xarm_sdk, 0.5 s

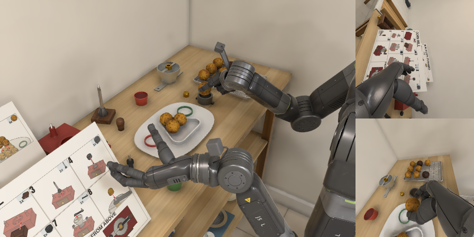R 526 -111 127, 75 9 -65, -3 -99 -17, 25, tips 15 18 124, 15 72 126, 7 45 63, -10 43 56, -22 42 51. L 433 387 270, 97 -20 14, -24 -90 37, 96, tips 15 12 123, 21 -106 124, 4 -106 125, -13 -107 122, -28 -104 102. Base. Camera 45 801 772, 44 -66 -61, -84 -54 -1
right.set_servo_cartesian([526.1, -111.2, 126.6, -165.4, -47.5, -12.5])
right.set_gripper_position(223)
right.move_thumb(15.1, 18.1, 124.4)
right.move_index(15.3, 71.6, 125.9)
right.move_middle(6.5, 44.9, 62.7)
right.move_ring(-10.0, 42.8, 55.6)
right.move_little(-21.7, 41.5, 50.8)
left.set_servo_cartesian([432.8, 387.4, 270.1, 68.9, -66.4, 97.7])
left.set_gripper_position(850)
left.move_thumb(15.0, 12.0, 123.1)
left.move_index(21.1, -105.7, 124.2)
left.move_middle(4.0, -106.2, 125.3)
left.move_ring(-12.5, -106.9, 121.5)
left.move_little(-28.1, -104.4, 102.2)
base.move(0.0, 0.0, 0.0)

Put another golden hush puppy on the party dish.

right.set_servo_cartesian([527.5, 1.9, 80.0, -168.2, -48.7, 3.9])
right.set_gripper_position(86)
right.move_thumb(16.0, 30.9, 122.5)
right.move_index(16.7, 59.2, 123.5)
right.move_middle(6.6, 44.3, 63.1)
right.move_ring(-10.1, 43.5, 55.3)
right.move_little(-21.2, 41.5, 50.7)
left.set_servo_cartesian([432.6, 387.6, 269.8, 69.0, -66.4, 97.6])
base.move(0.0, 0.1, 0.0)
